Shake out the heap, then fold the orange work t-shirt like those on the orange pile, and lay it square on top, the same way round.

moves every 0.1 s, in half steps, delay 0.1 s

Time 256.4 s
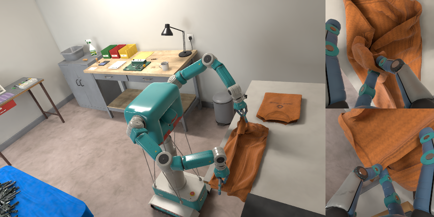C532 R517785475500600500591500458000t500497623i576500622m500506628r415500618e444733478 L579761587521597488598479501000t500502623i575500622m500494628r425500622e541675651

R484472509 L461466509502500503500
R483472510 L458470508502500503500
R481476511 L458474511503502505500
R479476512 L455476510
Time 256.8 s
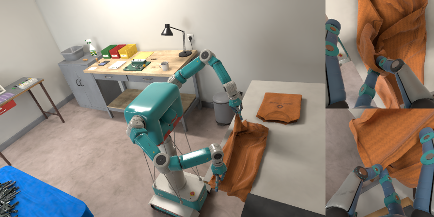C532 R514780477500600500591500458000t500497623i576500622m500506628r415500618e441732476 L570755589518598489598482500000t500502623i575500622m500494628r425500622e539669654

R478474513 L451476511502500503500
R473474513 L448478514503500505500
R472476516 L444480515503500505500
R472478516 L444482515503500505500
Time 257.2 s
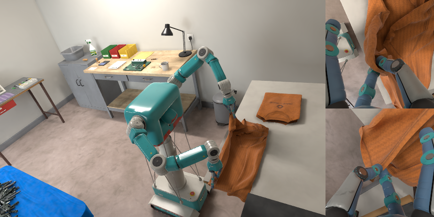C532 R509775480500600500591500458000t500497623i576500622m500506628r415500618e437731473 L559751591515599491599485500000t500502623i575500622m500494628r425500622e535664657

R474482515 L445486516
R474484515 L447492517502500503500
R472488516 L448498519503500505500
R472492516 L449504520503500505500
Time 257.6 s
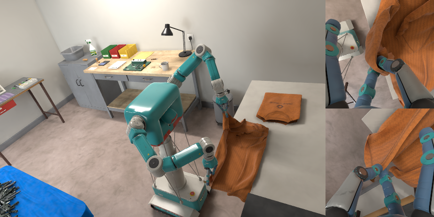C532 R503772483500600500591500458000t500497623i576500622m500506628r415500618e432731471 L548750595512599493599488500000t500502623i575500622m500494628r425500622e533661660

R472492516 L449510520503500505500
R475492517 L449516520503500505500e502504508
R474492515e482490490 L449520520e506508506
R474494515e480484489 L452524521502500503500
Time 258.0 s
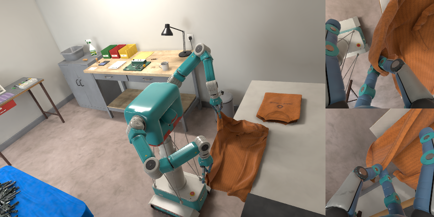C532 R498771486500600500591500458000t500497623i576500622m500506628r415500618e428730469 L537754599509599495600491500000t500502623i575500622m500494628r425500622e533661662

R476494514e483484491 L457522518503500505500
R479496515e487490494 L459524517503502505500
R482498513e490490494 L465524516503502505500
R483498510e491498496 L470522515502500503500
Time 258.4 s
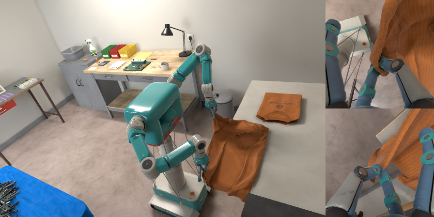C532 R493771489500600500591500458000t500497623i576500622m500506628r415500618e425727467 L529760603506600496600494499000t500502623i575500622m500494628r425500622e533661660

R484498509 L471522514502500503500
R484500509 L471524514503500505500
R486500508 L473526513503500505500
R489500509 L477524511502500503500
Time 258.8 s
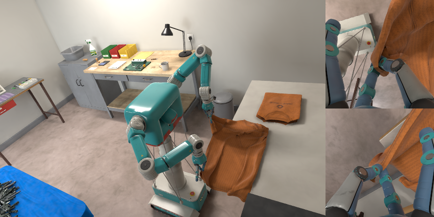C532 R490771491500600500591500458000t500497623i576500622m500506628r415500618e422728467 L523766606503600498600497499000t500502623i575500622m500494628r425500622e534662657

R489500509 L480526509502500503500
R490502506 L483524510502500503500
L490514506
hold
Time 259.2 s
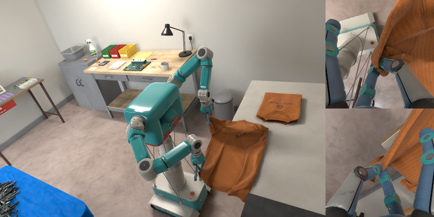C532 R489772492500600500591500458000t500497623i576500622m500506628r415500618e421728466 L520771608501600500600499499000t500502623i575500622m500494628r425500622e535664654

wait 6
L500496500
L502494499
R500496500 L503490498
R502496499 L505486497
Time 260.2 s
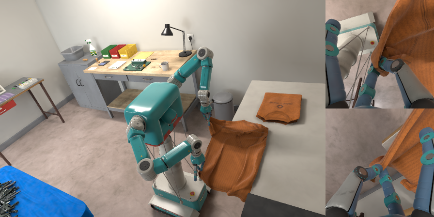C532 R489772492500600500591500458000t500497623i576500622m500506628r415500618e421728466 L520770607501600500600499499000t500502623i575500622m500494628r425500622e535664654

R503496498 L507484496
R505496497 L509482495499500498500
R505496497 L513478495
R505494497 L517474493498500497500
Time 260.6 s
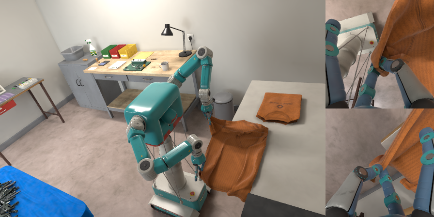C532 R490772491500600500591500458000t500497623i576500622m500506628r415500618e422728467 L522767606501600499600499499000t500502623i575500622m500494628r425500622e535663656

R507494496 L519474489
R509494495 L522472487498500497500
R510496494 L525470488
R511496496 L529470486498500497500
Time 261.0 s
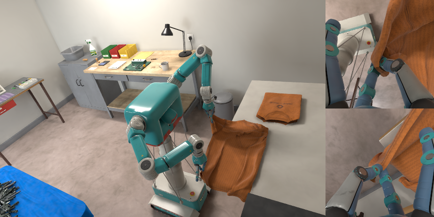C532 R491771490500600500591500458000t500497623i576500622m500506628r415500618e423728467 L526763604503600498600497499000t500502623i575500622m500494628r425500622e534662659

R510496494 L532470483498500497500
R511496491 L536470481498500497500
R514496492 L540472477498500497500
R514496492 L542474477498500497500e500498493
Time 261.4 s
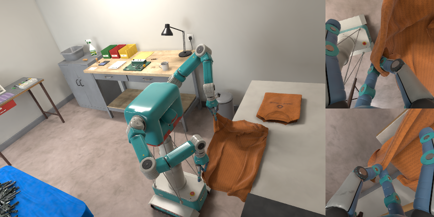C532 R495771488500600500591500458000t500497623i576500622m500506628r415500618e426728468 L534756600506600497600494500000t500502623i575500622m500494628r425500622e534662661

R516498491 L546476475497500495500
R517498490 L547478473497500495500
R519500489 L551484472497500495500
R521502488 L553488471497500495500
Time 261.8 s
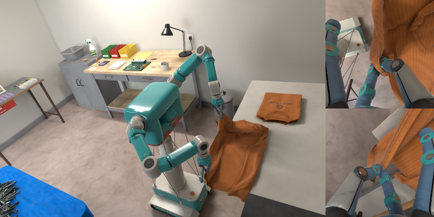C532 R498771486500600500591500458000t500497623i576500622m500506628r415500618e429727469 L545751594509599495600491500000t500502623i575500622m500494628r425500622e535663658

R521504488 L554490470497500495500
R520504486 L553494469497500495500
R521504488 L556500469498500492500
R521506488 L556506469497500490500
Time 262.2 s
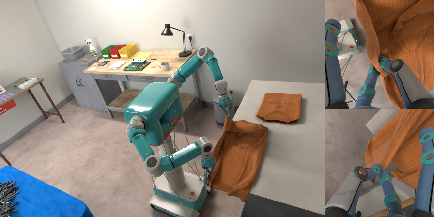C532 R503772484500600500591500458000t500497623i576500622m500506628r415500618e431728470 L555750588512599493599488500000t500502623i575500622m500494628r425500622e537666655

R519508489 L554510470497500490500
R519510489 L553514471497500488500
R519510489 L552520470497500488500
R519510489 L550524471497500488500
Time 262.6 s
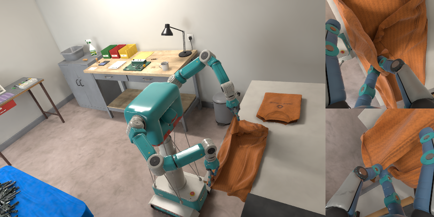C532 R508775481500600500591500458000t500497623i576500622m500506628r415500618e436728472 L570753580520598491598480500000t500502623i575500622m500493628r425500622e539672646

R517512490 L548528474497498488500
R516516488 L544530476497498488500
R516518491 L540532477497500488500
R516518491 L537536480498500489500
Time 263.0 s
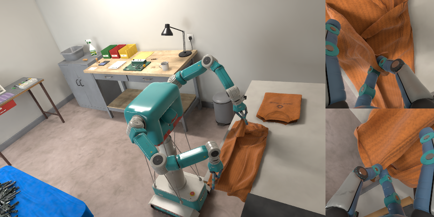C532 R512779478500600500591500458000t500497623i576500622m500506628r415500618e440730475 L580760574528595490596472501000t500502623i575500622m500493628r425500622e541679639

R514518492 L534538482498500489500
R512518493 L530538485498500489500e501530469
R510516494 L526538485497500490500e499528470
R509516495 L524538486497500490500
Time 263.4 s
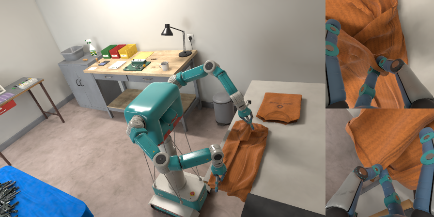C532 R515783476500600500591500458000t500497623i576500622m500506628r415500618e443731477 L588768570535593489594465501000t500502623i575500622m500493628r425500622e541686633

R509516495 L522536490498500489500
R507516496 L516534491498500492500
R505516497 L512532493499500494500
R502514496 L511532496499498494500e505534488
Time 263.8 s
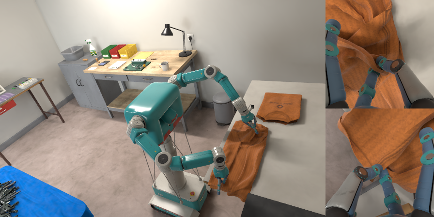C532 R517787475500600500591500458000t500497623i576500622m500506628r415500618e444732478 L592776568540591488592460501000t500501623i575500622m500494628r425500622e542691629

R502512496 L509528495498498492500e507534496
R503510498 L508526498499500494500
R503508501 L505522497500500496500
R500508500 L503518498500500496500
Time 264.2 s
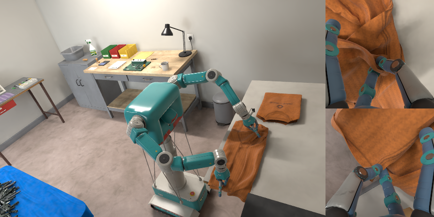C532 R518791474500600500591500458000t500497623i576500622m500506628r415500618e446734480 L595783567544589487590455502000t500501623i575500622m500494628r425500622e542699627

R500506500 L502512499500500496500
R500502500 L503510501498500497500
R500500500 L500506500
L500502500
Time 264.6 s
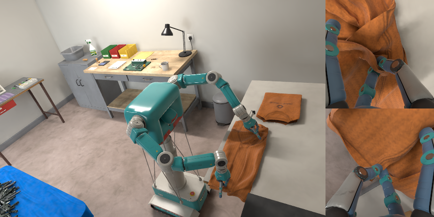C532 R519792474500600500591500458000t500497623i576500622m500506628r415500618e446734480 L596787566547587487588453503000t500502623i575500622m500494628r425500622e542701626

hold
L498498501
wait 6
R497496502
hold
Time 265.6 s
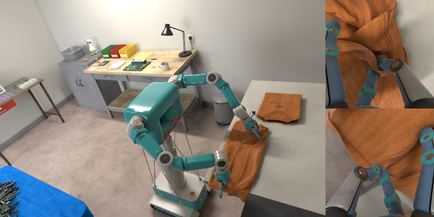C532 R519792474500600500591500458000t500497623i576500622m500506628r415500618e446734480 L596787566547587486588453503000t500502623i575500622m500494628r425500622e542701626

hold
hold
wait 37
Rm500451452 L501498495t500472475m500549455r499500500
Rt500519484i505500498m500463469r497500498 L506500490t500482484i505500497m500539469r494500498
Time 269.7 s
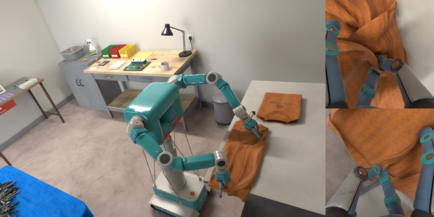C532 R518792474500600500591500458000t500497623i576500622m500506628r415500618e446734480 L597787566547587486588453503000t500502623i575500622m500494628r425500622e542702626

Rt500496496i512500494m500486487r496500497 L505502488t500505496i514500492m500516486r485500492
Rt500482500i515500491m500513495r491500493 L504500491t500522500i514500492m500489495r485500491
Rt500477501m500525497 L502498496t500523501i512500492m500476496r486500490
Rt500477502m500527497 L501496497t500522501i509500493m500471496
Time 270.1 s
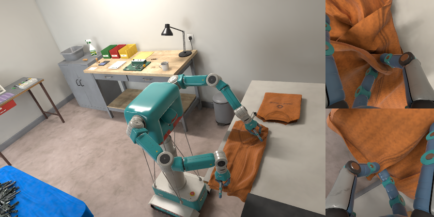C532 R518792474500600500591500458008t500486622i589500615m500508623r410500614e446734480 L598788563547587486588453502008t500515622i588500615m500494623r411500614e542704624

Rt500490501i503500497m500515500r495500495 L499498498t500508500i507500494m500483500r495500495
Rt500499500i503500497m500504500r497500497 Lt500501500m500495501
Ri504500497r497500497
Rr498500498 L500496500r499500499
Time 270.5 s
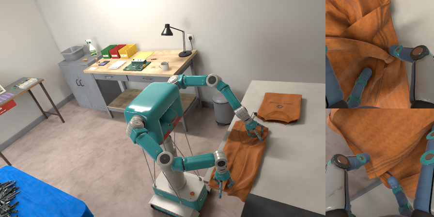C532 R518792474500600500591500458042t500473623i589500614m500528623r407500611e446734480 L598788563547587486588453502042t500527623i596500608m500472623r405500609e542705624

R500492500r498500498 L500492500t500492497i500500501m500511496
R500486500i503500497 L498486501501498502500t500483493i498500502m500523489r502500502
R498478501i503500497r498500498 L498478504500498504500t500483493i495500504m500523489r504500504
R497472502i503500497r498500498 L496472505t500507503i501500500m500491504r499500500
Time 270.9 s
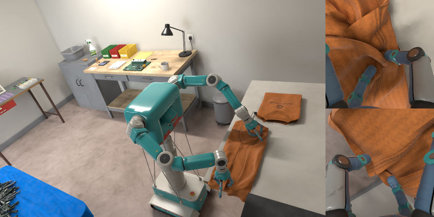C532 R519790474500600500591500458041t500473623i592500612m500527623r408500612e446733480 L598786563546588487589454503008t500513617i594500610m500491615r405500610e542704624

R498466501i502500498r498500498 L493466504499498503500t500514506
R499464503i504500496 L493462504
R498462501 L496462505499498503500
R498462501 L494462506t500501500
